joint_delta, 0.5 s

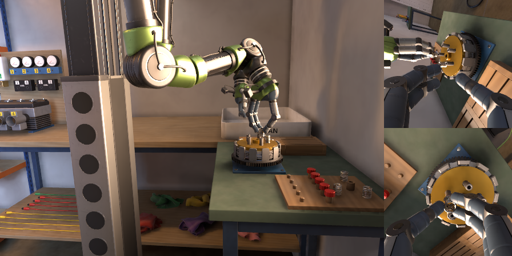R joints -44 -1 103 -38 -96 -102, 402 -2 985, -3 2 -100, -76 65 3, 9, tips 0 -13 145, 12 13 147, -12 13 146. L joints 23 -13 110 20 -108 -97, 362 173 1015, 9 -87 -48, -20 46 -87, 21, tips 0 20 145, 12 -18 146, -12 -18 146. Torso joints 811. Base. Camera 296 -873 1167, -13 97 -20, 99 12 -3

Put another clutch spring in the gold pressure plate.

R504499460509534522491t500508497i500491497m500493498 L500500500500500500499t500500500i500500500m500501500
